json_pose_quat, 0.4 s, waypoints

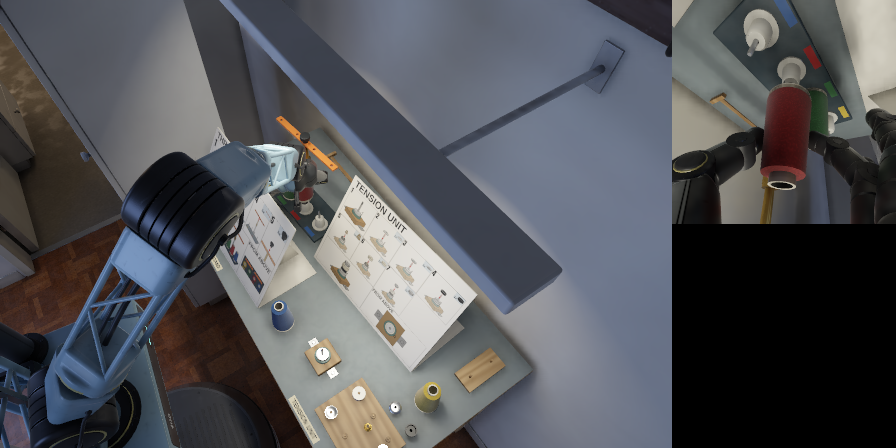R 676 413 974, 27 42 -87, -89 45 -6, 39, tips 0 -29 175, 30 95 176, 0 33 177, -30 97 176. Base. Camera 419 -375 1982, 23 51 -83, 90 -44 -2
{"arm": {"position": [0.676, 0.413, 0.974], "rotation": [0.234, -0.514, 0.818, 0.112], "gripper": 0.039, "thumb": [0.000, -0.029, 0.175], "index": [0.030, 0.095, 0.176], "middle": [0.000, 0.033, 0.177], "ring": [-0.030, 0.097, 0.176]}, "base": [0.000, 0.000, 0.000]}

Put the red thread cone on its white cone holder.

{"arm": {"position": [0.677, 0.413, 0.950], "gripper": 0.025, "thumb": [0.000, -0.011, 0.169], "index": [0.030, 0.096, 0.176], "middle": [0.000, 0.002, 0.166]}}
